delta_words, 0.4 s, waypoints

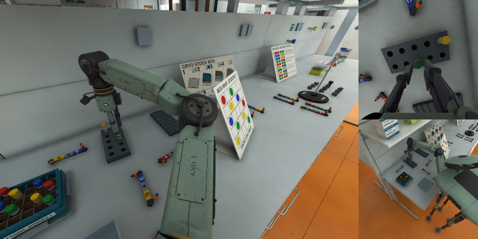R -266 360 470, 0 100 0, -26 0 97, 28. Base. Camera 453, 0 57 82, 100 0 0

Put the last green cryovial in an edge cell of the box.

R left 1 down 25 near 1 tipaway 0 B500500500
